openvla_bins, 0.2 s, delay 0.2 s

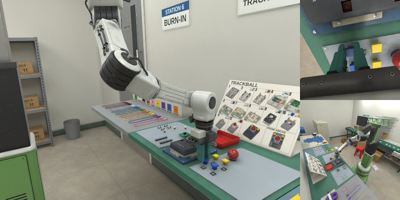R 212 223 849, 5 97 22, 87 -15 48, 20. Base. Camera 440, -5 -97 -22

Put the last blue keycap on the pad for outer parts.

128 128 128 128 128 128 94 128 128 128
